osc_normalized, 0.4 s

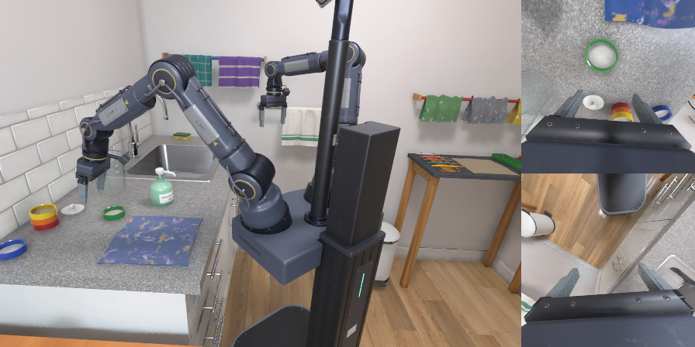R 428 -169 1155, 0 0 -100, 0 100 0, 110. L 433 570 1008, 16 19 -97, -78 63 0, 90. Base. Camera -564 657 1451, 73 -56 -39, -60 -80 3

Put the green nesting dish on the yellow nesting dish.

[0.000, 0.000, 0.000, 0.000, 0.000, 0.000, -1.00, -0.069, -0.233, -0.196, 0.004, -0.002, 0.001, -0.64, 0.000, 0.000, 0.000]
